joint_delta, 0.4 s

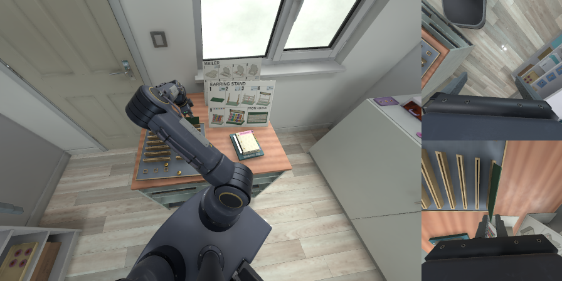R joints -23 63 -70 80 25 53 87, 530 -407 137, -4 -33 -94, 87 -47 12, 16. L joints 3 19 -9 82 -17 75 -8, 471 358 300, 0 0 -100, 0 100 0, 110. Torso joints 574. Base. Head -46 56. Camera 23 -50 756, 39 -40 -83, -72 -69 0

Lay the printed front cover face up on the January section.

R564595488293491726658500 B500500500 E500500
